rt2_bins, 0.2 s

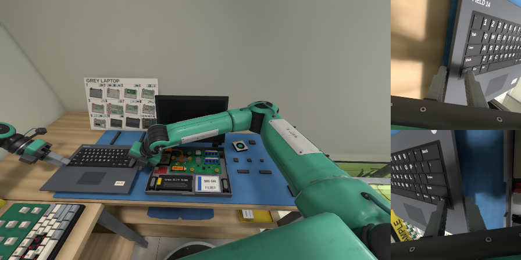R 498 154 859, 16 58 -80, -21 -77 -60, 29. L 579 455 857, -15 -59 -79, -19 -77 61, 29. Base. Camera 137 -16 1334, 73 -17 -66, -23 -97 0

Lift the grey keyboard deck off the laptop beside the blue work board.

0 128 128 115 128 128 128 190 128 128 116 128 128 128 190 128 128 128
